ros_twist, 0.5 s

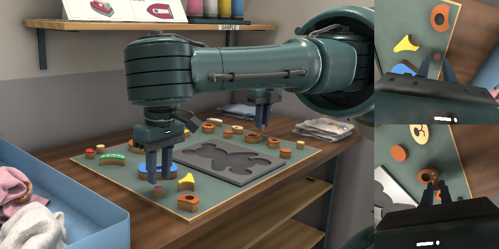R 431 -193 74, 0 0 -100, -26 -96 0, 17. L 375 318 61, 0 1 -100, 2 100 0, 31. Base. Camera -184 841 401, 65 -71 -28, -73 -68 3

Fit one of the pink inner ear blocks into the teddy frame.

right_twist: {linear: {x: 0.091, y: 0.218, z: -0.001}, angular: {x: -0.01, y: 0.00, z: 0.00}}
right_gripper: {position: 0.014}
left_twist: {linear: {x: 0.000, y: 0.000, z: 0.000}, angular: {x: 0.00, y: 0.00, z: 0.00}}
left_gripper: {position: 0.031}
cmd_vel: {linear: {x: 0.000, y: 0.000}, angular: {z: 0.000}}
